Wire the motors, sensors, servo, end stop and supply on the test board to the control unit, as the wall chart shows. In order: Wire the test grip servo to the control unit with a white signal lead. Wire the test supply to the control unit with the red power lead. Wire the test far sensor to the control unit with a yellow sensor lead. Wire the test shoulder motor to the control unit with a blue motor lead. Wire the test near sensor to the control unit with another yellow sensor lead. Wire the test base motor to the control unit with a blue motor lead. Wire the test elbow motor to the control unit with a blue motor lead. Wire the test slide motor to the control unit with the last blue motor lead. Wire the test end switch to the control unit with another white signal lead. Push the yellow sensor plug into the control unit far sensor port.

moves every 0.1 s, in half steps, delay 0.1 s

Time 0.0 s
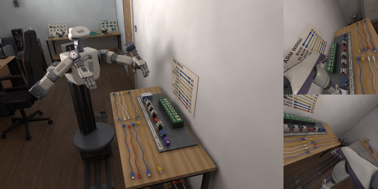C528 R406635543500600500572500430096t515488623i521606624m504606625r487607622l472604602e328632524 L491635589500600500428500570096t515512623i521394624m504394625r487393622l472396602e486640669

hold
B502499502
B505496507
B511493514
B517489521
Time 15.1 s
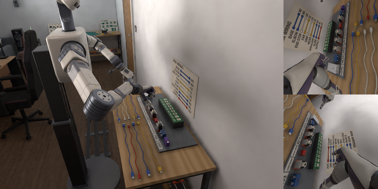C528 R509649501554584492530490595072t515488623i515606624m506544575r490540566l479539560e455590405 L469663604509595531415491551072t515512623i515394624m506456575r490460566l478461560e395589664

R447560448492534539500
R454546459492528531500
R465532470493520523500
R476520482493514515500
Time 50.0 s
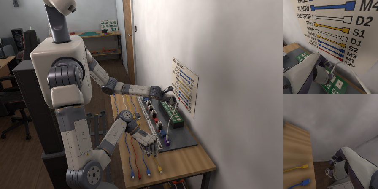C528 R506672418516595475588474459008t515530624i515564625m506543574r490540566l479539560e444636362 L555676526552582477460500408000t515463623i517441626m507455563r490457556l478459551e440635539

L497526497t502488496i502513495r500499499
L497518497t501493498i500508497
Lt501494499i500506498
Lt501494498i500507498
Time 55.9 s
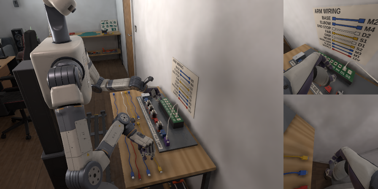C528 R501675415513592462595477477008t515530624i515563625m506543574r490540566l479539560e445635360 L522655525552582477459500409009t515470624i516436625m506457574r490460566l479461560e416637552

R489508495487490507500 L415464503522514517500e474480538
R489510496487488507500 L429486507526518523500
R490510497487488507500 L445500510528520523500
R491510495489488507500 L453514509528520525500
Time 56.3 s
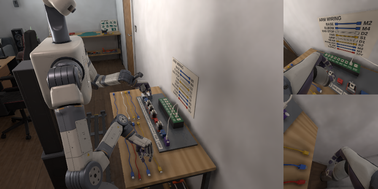C528 R499676414512588455597479486008t515530624i515563625m506543574r490540566l479539560e446634359 L505647525542589484451507413009t515470624i516436625m506457574r490460566l479461560e410634560

R489510495489488507500 L458520506528520523500
R489510495487488507500 L462524501528520523500
R489510496487490507500 L466530496528520523500
R489510496487490507500 L468536494528520523500
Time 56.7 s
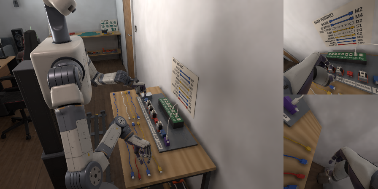C528 R497678413512585449598483496008t515530624i515563625m506543574r490540566l479539560e446633358 L496651527526597497438514423009t515470624i516436625m506457574r490460566l479461560e409631564

R489510495487490507500 L469540492528520523500
R489510495487488507500 L469540491528520523500e510498501
R489508495487488507500 L470540489529518522500e513500500
R489508495487488507500 L472542489529520522500
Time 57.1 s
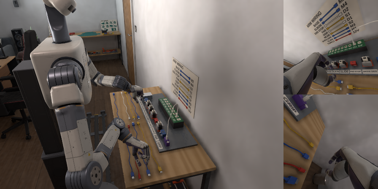C528 R495680412513581442599488505008t515530624i515563625m506543574r490540566l479539560e446633357 L489659526511598514425517436009t515470624i516436625m506457574r490460566l479461560e410630565

R489510496487488507500 L470542489528520523500
R489512496487490507500 L469542491528520523500
R489514496489490507500 L469542491526518523500
R488520498489488509500 L469542491526520523500
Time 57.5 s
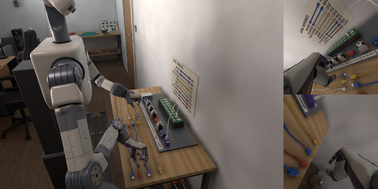C528 R493682411514576437599493513008t515530624i515563625m506543574r490540566l479539560e447632357 L483667524499594533415516450009t515470624i516436625m506457574r490460566l479461560e412631563

R487524500487488507500 L468542490528520523500
R488532505490490505500 L468542490529520522500
R489538507492494504500e502508513 L468544490529520522500
R493538508 L469548491526518523500
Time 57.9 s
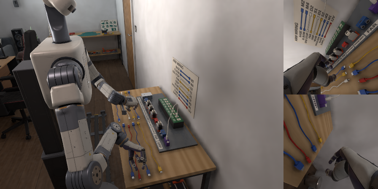C528 R490686410516572432598499521008t515530624i515563625m506543574r490540566l479539560e446633358 L476675523490585551407511465009t515470624i516436625m506457574r490460566l479461560e414633561

R497532510 L471554487526518523500e489522469
R499526510 L478568483522516517500e471532453
R498520508 L484576476515512511500e470532449
R499514504 L493564481
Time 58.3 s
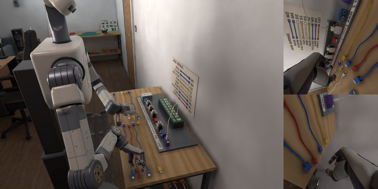C528 R489693412516570431598500522008t515530624i515563625m506543574r490540566l479539560e446635361 L470685521486573567403502478009t515470624i516436625m506457574r490460566l479461560e412637555

R499508502 L500544485501502503500
L502522494
L501508496
hold
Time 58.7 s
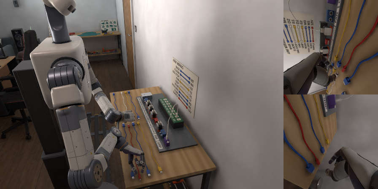C528 R489695413516570431598500522008t515530624i515563625m506543574r490540566l479539560e446636362 L470695518486570570402500480009t515470624i516436625m506457574r490460566l479461560e410640549

hold
hold
R501516511492500498500 L501514496510502501500t500497499i500502499
R500532521482502497500 L502530492518502503500t500492498i500506498m500500498r500499498l500499498
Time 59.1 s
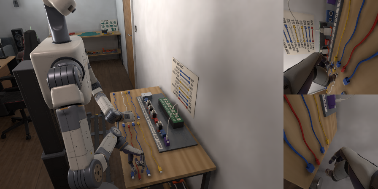C528 R489695413516571431598500522008t515530624i515563625m506543574r490540566l479539560e446636362 L470695518486571569402500480009t515470624i516436625m506457574r490460566l479461560e410640549

R499540523478504495500 L502542492522504505500t500498500i500501500m499500500r500499500l501500500
R501540517480502496500 L502542494520504504500t500496499i500503500m500500499r500500499l501500499
R501538511484502497500 L499540496516502503500t501492498i501507498m500500497r500500497l500500497
R499536504 L499534497510502501500t500504501i499498501m500500501r500500501l500500501
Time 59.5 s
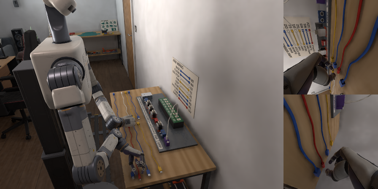C528 R489701416516561422598500520008t515530624i515563625m506543574r490540566l479539560e446641372 L470702517486561578402500482003t515466624i516438624m506457573r490459565l479461559e412642542

R500526500496500499500 L498526499r500500502l500500502
R498518499 L500518500t500509502l500500502
R499510502 L500510500t500503500
Rt502500501i500501500
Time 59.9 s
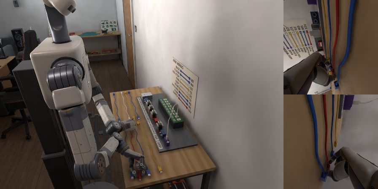C528 R489707417517557420598500520008t513530624i515563625m506543574r490540566l479539560e445642376 L470707517486557581401500483007t515469624i515437625m506457574r490460566l479461559e413644538

Rt503500501 L500504500t501501500i500499500
R500506500t504500501
Rt504499500
Rt505499500
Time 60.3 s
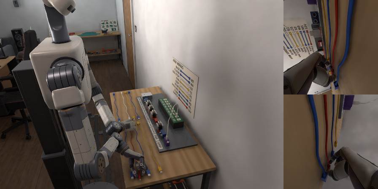C528 R489707417517557419598499520007t513531624i515563625m506543574r490540566l479539560e445642377 L470707517486557581401501483008t514470624i515437625m506457574r490460566l479461559e413644538

Rt502505500i500496500 Lt501496500i501504500
Rt501505500
Rt501505500i501495500 Lt501496500i501505500
Rt501505500i501494500 Lt501496500i501506500
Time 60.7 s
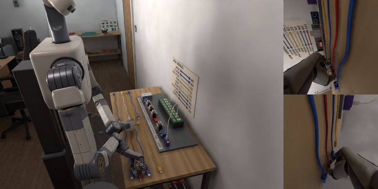C528 R489707417517557420598499520003t514534624i515562626m506543574r490540566l479539560e445642377 L470707517486557581401501483005t514467624i515438626m506457574r490460566l479461559e413644538

Rt501505500i501493500 Lt501496500i501506500
Rt501502499i501496499 Lt500496500i501508499
Rt501507497i502490496m500500499r500500499l500500499 Lt500498499i501507498
R499506497501502503500t502514495i503484494m500500497r500500497l500500497 L497504501t501492497i502513495m500500498r500500498l500500499
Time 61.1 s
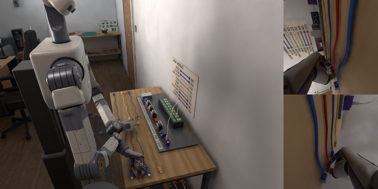C528 R489707417517557420598499520001t514536625i515561627m506543574r490540566l479539560e445642377 L470707517487557581401501483002t515465625i515440627m506457574r490460566l479461559e413644538

R498496499506504500500t502517494i504480492l501500497 L498496499497496497500t502485495i503519493m500500497r500500497l501500497
R495484503511508497500m500500497r500500497 L499482496492492493500t502484494i504520492m500500497
R496464507518514491500m500500497r500500497l501501497 L500462492486484485500m500500497r500500497l501499497
R498448512525518487500t501511496i500487495m500500497e471500491 L504448489482480478500t502488496i502512496m500500497r500500497e471502497
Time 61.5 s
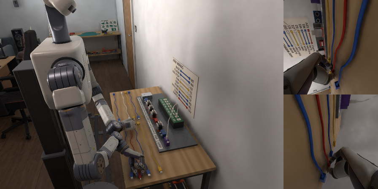C528 R489705417515561422599496517000t515537624i517559626m506543570r490540563l479539557e444642376 L470705516486560579402503480000t515464624i517442626m506457571r490460563l479461557e413644538

R504444514528522484500t501507498i499491497m500500497r500500497l500500498e453504496 L508444488479478473500t501493498i499508497m500500497r500500497l500500498e457506483
R510448509528522484500t502508498m500500497r500501497l500500498e442506503 L511448491479476473500t502492498i500509497m500500497r500500497l500500498e450510472
R517454505529522482500t503511497i502489497m500500497l500500498e450506507 L518454495481476473500t502490497i501511496m500500497l500500498e453510462
R524460503529522482500t502509497i501491497m500500497r500501498l500501498e455506509 L524460497481476473500t502491497i501509497m500500497r500499497l500499498e455510455
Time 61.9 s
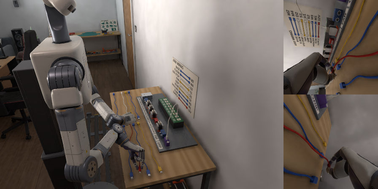C528 R490695420512573433599484500000t514536624i516559625m507544566r490540559l479540553e437643375 L472695514486573567409516463001t515465624i516442626m506456567r490460559l479460554e405645536

R530464503528522484500i501492497m500501498r500501498e462506513 L528464498482476471500t502489497i501511497m500500497l500499498e461510450
R531466501528522484500l500501499 L527466500482478471500t502491497i501509497e473508458
R531468501527522481500i501492498r500501499l500501499 L527468500481478473500m500499498r499499499l500499499
R531468501529522482500t501508498r500501499 L527468500481478473500t502492498i502508497
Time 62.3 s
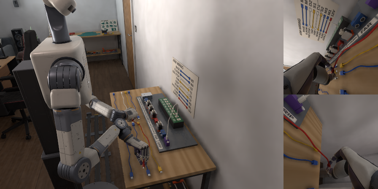C528 R496688421511584447595475481001t515536624i516560625m507544564r490541557l478541552e429644377 L477688513491583554420527446001t515465624i516442626m506456564r491459557l479459552e398647527

R530468503528522484500 L527468500481476473500i501508498r499498499
R531468501528522484500 L527468500481476473500r500499500
R531468501529522482500 L526468498479476473500
R529470501529522482500 L526470498480478471500
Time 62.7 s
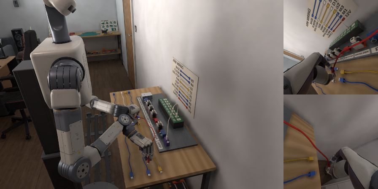C528 R502682422515592463587470461001t515536624i516560626m507544564r490542556l478541551e429644378 L483682513499591542436532430002t516465624i516442626m506455563r490457556l478458551e398647523

R527474502529522482500 L525474499482478471500e514500494
R526480504529522482500 L524480497481476473500e514500494
R525488506528522484500 L524488497479476473500
R525492506528522484500 L523492494479476473500
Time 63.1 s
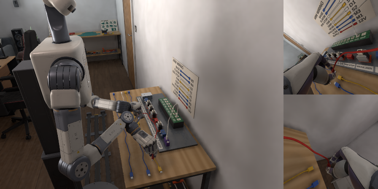C528 R508677423522595479576470442001t515536624i516560626m507544564r490542556l478541551e428645381 L488677512512595530454532417002t516465624i516442626m506455563r490457557l478458551e401647521

R524494505529522482500 L523494494479478473500
R522494505529522482500 L523494494481478473500
R524494505531524482500e497504516 L523496494479478473500
R523496507530524484500e508502509 L521496494479476473500
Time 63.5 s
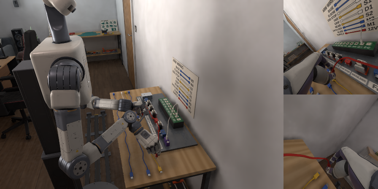C528 R513676425531595494563475426001t515536624i516560626m507544564r490542556l478541551e426646384 L494676510526595519474526407002t516465624i516442626m506455563r490457557l478458551e401648516

R523496507528522484500e506502508 L521496494479476473500
R523496507528522484500e503502511 L523494493481476473500
R523496507529522482500e512502502 L523496493481478473500
R523496507529522482500e515500498 L521496492479478473500
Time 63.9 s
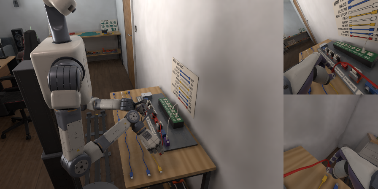C528 R518675427541591507547485413001t515536624i516560626m507544564r490542556l478541551e427646386 L499675509541590512494516401002t516465624i516442626m506455563r490457557l478458551e401648511

R521496507528520486500e508500500 L519498493480478475500
R517496505525518487500e508500502 L518496495484480478500e510500495
R513498504518514491500e512500495 L514498496488486484500e514502510
R510498503511508493500e514498490 L509498499491492489500t500492498e512502516
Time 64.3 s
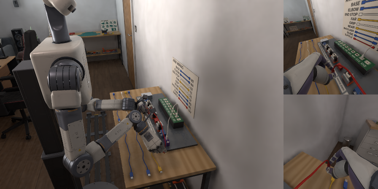C528 R522674428552584517534497406001t515536624i516560626m507544564r490542556l478541551e429646387 L503674507554584508509503401002t516465624i516442626m506455563r490457557l478458551e403648507

Re509498492 L504498499495496494500e507500511
hold
hold
hold
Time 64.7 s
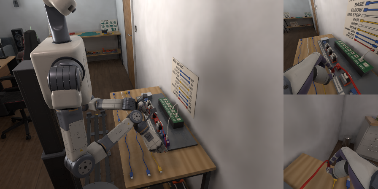C528 R523674429554582518532500405001t515536624i516560626m507544564r490542556l478541551e431646385 L504673507557582507512500401002t515465624i516442626m506455563r490457557l478458551e404648510

B500502500
B500509500
B500518500
R499500504500502500500 B500528500
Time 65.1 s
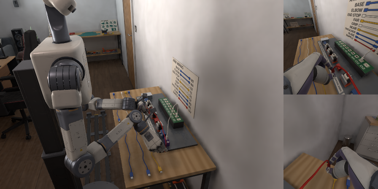C528 R523674430554582518532500405001t515536624i516560626m507544564r490542556l478541551e431646387 L504673509557582508512501401002t515465624i516442626m506455563r490457557l478458551e404648511

B500536500
B500544499
B500551499
B500557500
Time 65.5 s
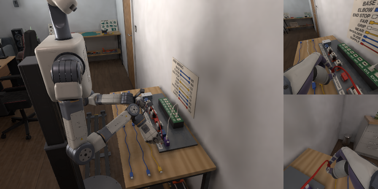C528 R519674447554582518531500405001t515536624i516560626m507544564r490542556l478541551e427646402 L500673526557582507512500401002t515465624i516442626m506455563r490457557l478458551e401648526

B500562500
R499498504 B500565499
B501568499
B501569500
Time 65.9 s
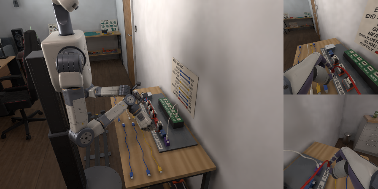C528 R512674474554582518531500405001t515536624i516560626m507544564r490542556l478541551e421646428 L494673552557582507512500401002t515465624i516442626m506455563r490457557l478458551e395648552

B499568500
B499565499
B501564499
B501559499
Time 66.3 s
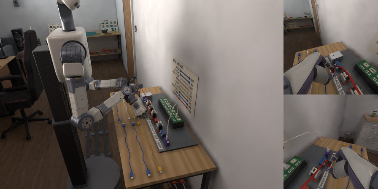C528 R506674503554582518531500405001t515536624i516560626m507544564r490542556l478541551e414646457 L487673581557582507512500401002t515465624i516442626m506455563r490457557l478458551e388648581

B500553500
B500547500
B500539500
B500531499
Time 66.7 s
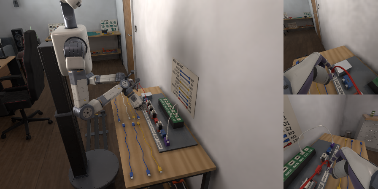C528 R501674525554582517531500405001t515536624i516560626m507544564r490542556l478541551e409646480 L482674604557582507511500401002t515465624i516442626m506455563r490457557l478458551e383648604

B500523500
Rt500508497 B500513500
hold
hold
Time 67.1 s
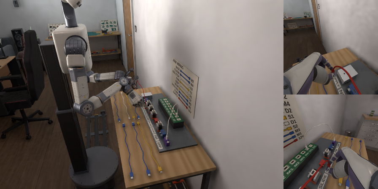C528 R499674534554582517531500405001t515536624i516560626m507544564r490542556l478541551e407646490 L480674612557582506511500401002t515465624i516442626m506455563r490457557l478458551e381648615

hold
hold
hold
R506502508500502500500 L510506507
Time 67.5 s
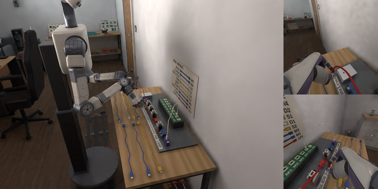C528 R499674532554582518531500405001t514536624i516560626m507544564r490542556l478541551e407646490 L481673611557582507511500401002t515465624i516442626m506455563r490457557l478458551e381648614

R514506510500506500500 L522512509t502492497
R528512519500514500500 L542522513e538500512
R538516526500518500500 L557530518e556498528
R541516531500518500500 L556538522498498499500e556496528
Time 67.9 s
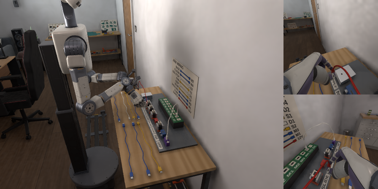C528 R503675535555582514525500403001t514536624i516560626m507544564r490542556l478541551e409647495 L486676613557582507512501401001t515465624i516442626m506455563r490457557l478458551e384648615

R535514530500516500500 L545540518t502490497i502510496
R523510520500512500500 L526534510t502488497i502512496r500500499
R512506510500508500500 L512522502t501487496i502513495
R505502504 L503510499t501488496i501511496
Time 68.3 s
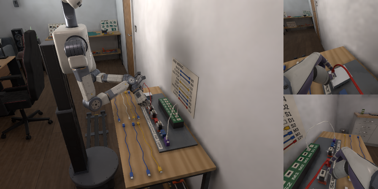C528 R509678540557582509515500401001t514536624i516560626m507544564r490542556l478541551e416647505 L494684616557582507513500401001t516465624i516442626m506455563r490457556l478458551e393647619

Lt501492498i501508498
hold
hold
L500500500i501509497
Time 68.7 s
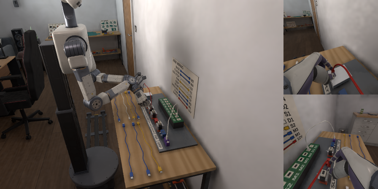C528 R509678540557582508514500401001t514536624i516560626m507544564r490542556l478541551e417647507 L495685616557582507512499401001t515465624i516442626m506455563r490457556l478458551e394647618

hold
hold
R501500498 L501500498
hold
R501500498
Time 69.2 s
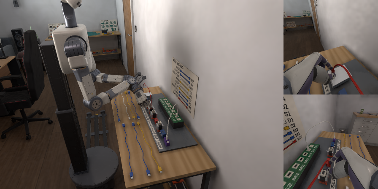C528 R509678540557582508514500401001t514536624i516560626m507544564r490542556l478541551e417647507 L495685616557582507512499401001t515465624i516442626m506455563r490457556l478458551e394647618

hold
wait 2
L508504500
L516508503496500499500
L518512503
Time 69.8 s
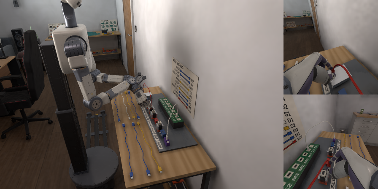C528 R509678540557582508514500401001t514536624i516560626m507544564r490542556l478541551e417647507 L495685616557582507512499401001t515465624i516442626m506455563r490457556l478458551e394647618

Rt502508498 L512512502
L506512500
L502508501
L500506500
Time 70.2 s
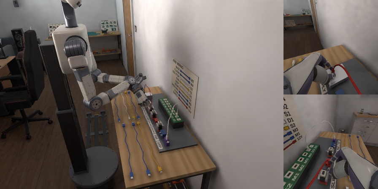C528 R509678540557582508514500401001t515536624i516560626m507544564r490542556l478541551e417647507 L498687616558582505513498401001t515465624i516442626m506455563r490457556l478458551e396647618

L500506500
L500506500
L500506500
hold
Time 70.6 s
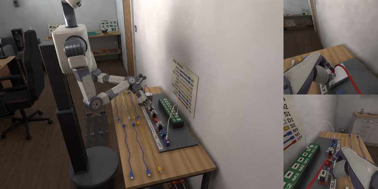C528 R509678540557582508514500401001t515536624i516560626m507544564r490542556l478541551e417647507 L498689616558582505512498401001t515465624i516442626m506455563r490457556l478458551e396647618

hold
Lt501491497
Lt502489496i502510496
Lt501487496i502512496
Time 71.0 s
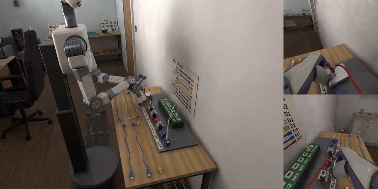C528 R509678540557582508514500401001t515536624i516560626m507544564r490542556l478541551e417647507 L498689616558582505512498401001t515465624i516442626m506455563r490457556l478458551e396647618

L500504500t502481493i503518493
L500506500t501486495i502514495
L500512500t502483494i503517494
L498516499t502480492i504521491
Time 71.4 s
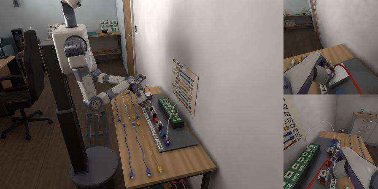C528 R509678540557582508514500401001t515536624i516560626m507544564r490542556l478541551e417647507 L498689616558581505512498401000t515464624i516442626m506455563r490457556l478458551e396647618

L498518499t502478491i504524490
R500502500 L498520499t502475489i504526488
L500520500t503472487i503529486r500499500
L499520502t503471486i503530484
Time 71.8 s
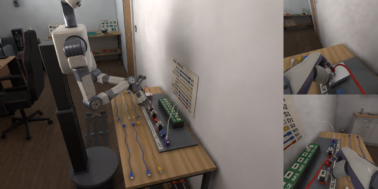C528 R509678540557582508514500401001t515536624i516560626m507544564r490542556l478541551e417647507 L497691616558581506513498401000t516463624i518442626m506455563r490457556l478458551e396647617

L500516500i505530485
hold
hold
L501506503
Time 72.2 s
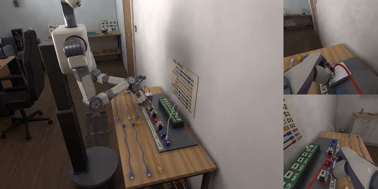C528 R509678540557582508514500401001t515536624i516560626m507544564r490542556l478541551e417647507 L497691616559581506512498401000t515463623i516442626m506455563r490457556l478458551e396647617

L501496503
L502496501
hold
Lt504478491i504523490m500499499
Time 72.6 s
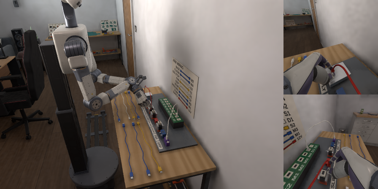C528 R509678540557582508514500401001t515536624i516560626m507544564r490542556l478541551e417647507 L497691616557582505512498401000t514463623i516442626m506455563r490457556l478458551e396647617

Lt504486495i503515494r499500499l500500499
Lt503487496i502514495
Lt501493498i500508498r500500499
Lt500499500i500501500m500501501r501500501l500500501
Lt500501500i500498500
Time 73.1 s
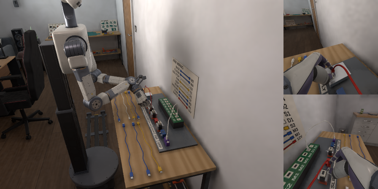C528 R509678540557582508514500401001t515536624i516560626m507544564r490542556l478541551e417647507 L497691616557582505512498401002t514464624i516441626m506454562r490457555l478458550e396647617

Lt500503499i500497499
Lt500505499i499495499m500500502r500501502l501501502
Lt501506500m500501505r500502504l500501503
Lt501503501i499498500m500501504l501502505
